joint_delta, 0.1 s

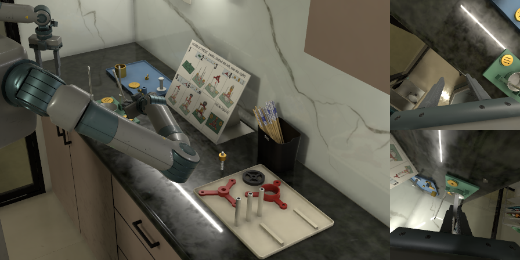R joints 43 45 -62 114 77 -31 145, 581 -27 144, 31 85 -42, -95 23 -22, 11. L joints 88 64 -98 100 -93 80 -113, 577 440 139, 0 1 -100, 50 -87 0, 67. Torso joints 769. Base. Camera -673 -1359 1140, 67 53 -52, 63 -78 1

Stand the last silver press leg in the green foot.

R464387498439451543566489 L499500500500500499500500 B500500500
